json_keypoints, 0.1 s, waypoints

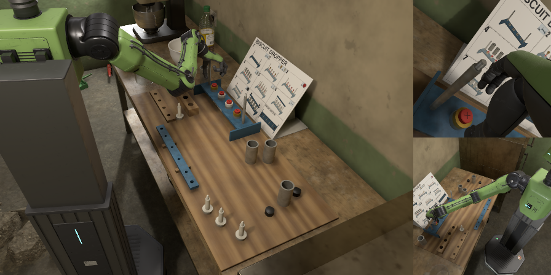R 499 -543 149, -7 -4 -100, 27 -96 2, 61, tips 15 9 124, 24 85 126, 7 85 125, -10 40 66. Base. Camera -852 -383 969, 74 -7 -66, -9 -100 0
{"arm": {"points": [508.4, -538.0, 269.0, 488.3, -503.8, 148.7, 510.6, -582.1, 150.3], "thumb": [14.7, 8.6, 124.5], "index": [23.6, 85.0, 125.7], "middle": [6.8, 84.9, 125.4], "ring": [-9.8, 40.1, 66.0]}, "base": [0.0, 0.0, 0.000]}

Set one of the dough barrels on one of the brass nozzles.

{"arm": {"points": [536.3, -532.9, 309.2, 517.0, -497.5, 188.9, 538.9, -577.2, 190.3], "thumb": [14.8, 7.3, 124.4], "index": [23.5, 85.6, 125.7], "middle": [6.7, 85.7, 125.4], "ring": [-9.8, 40.1, 66.1]}, "base": [0.0, 0.0, 0.001]}
